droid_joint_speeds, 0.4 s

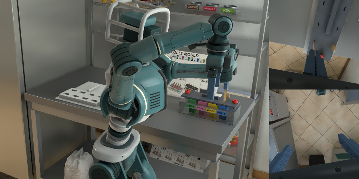R joints -16 141 43 82 -41 108 -153, 387 -294 492, 0 0 -100, 0 100 0, 110. L joints 94 -2 84 96 85 95 76, 356 535 202, 0 0 -100, 17 99 0, 1. Torso joints 420. Base. Camera 520 -1452 930, -30 88 -36, 94 33 2

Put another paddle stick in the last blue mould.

[0.00, 0.00, 0.00, 0.00, 0.00, 0.00, 0.00, 0.00, -0.02, 0.00, 0.02, 0.01, 0.02, -0.02, 0.00, 1.00, 0.000, 0.000, 0.000, 0.000]
